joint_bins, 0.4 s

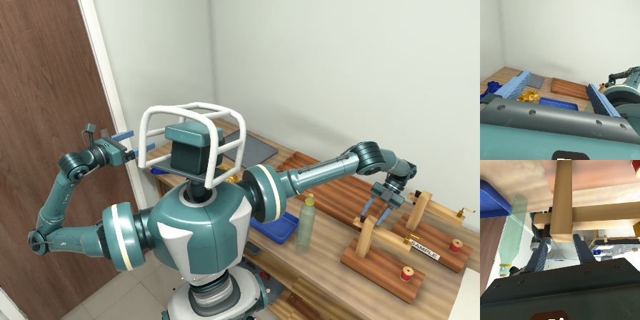R joints 39 124 -104 69 -35 98 -18, -49 -612 1069, -17 66 -73, -89 -43 -18, 51. L joints 55 45 2 143 -83 67 25, 303 103 1391, 41 -91 -7, -91 -41 6, 110. Torso joints 482. Base. Camera -592 138 1944, 73 -31 -61, -40 -92 -1

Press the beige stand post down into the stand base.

128 128 127 127 128 128 127 115 128 128 128 128 128 128 128 255 128 128 128 128
